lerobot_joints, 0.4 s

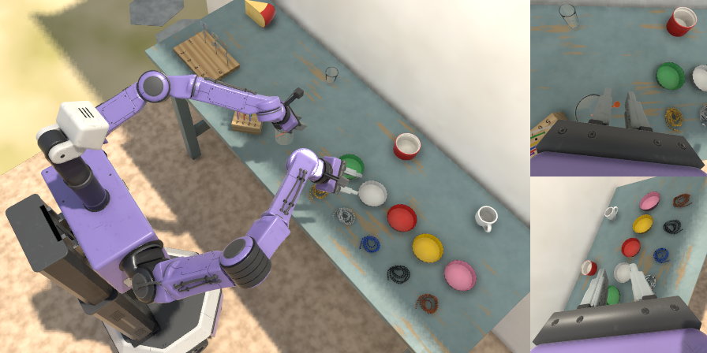R joints 138 32 37 92 58 69 101, 676 -307 256, 66 -39 -65, -72 -57 -39, 40. L joints 109 2 58 57 78 60 34, 720 5 151, 58 -4 -81, -13 -99 -5, 26. Torso joints 712. Camera 120 -680 1504, 26 38 -89, 82 -57 -1
{"right_j1.pos": 138.1, "right_j2.pos": 32.3, "right_j3.pos": 36.6, "right_j4.pos": 92.3, "right_j5.pos": 58.0, "right_j6.pos": 68.7, "right_j7.pos": 100.9, "right_grip.pos": 42, "left_j1.pos": 108.6, "left_j2.pos": 1.8, "left_j3.pos": 57.9, "left_j4.pos": 56.8, "left_j5.pos": 77.8, "left_j6.pos": 60.5, "left_j7.pos": 34.0, "left_grip.pos": 28, "t1.pos": 711.9}

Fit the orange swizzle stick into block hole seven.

{"right_j1.pos": 138.1, "right_j2.pos": 32.3, "right_j3.pos": 36.6, "right_j4.pos": 92.3, "right_j5.pos": 58.0, "right_j6.pos": 68.7, "right_j7.pos": 100.9, "right_grip.pos": 42, "left_j1.pos": 108.3, "left_j2.pos": 2.5, "left_j3.pos": 57.5, "left_j4.pos": 58.6, "left_j5.pos": 76.9, "left_j6.pos": 59.5, "left_j7.pos": 36.0, "left_grip.pos": 26, "t1.pos": 712.0}
